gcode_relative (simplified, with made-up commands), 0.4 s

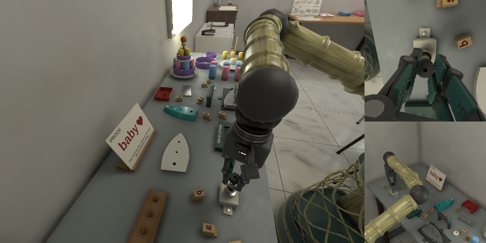R 754 -79 911, 1 0 -100, 74 -68 0, 21. Camera 921 113 1279, -14 -75 -65, -98 20 -2

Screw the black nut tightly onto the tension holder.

G91 G1 X-0.8 Y0.0 Z-4.3 A0.0 B0.0 C0.0 S0.0
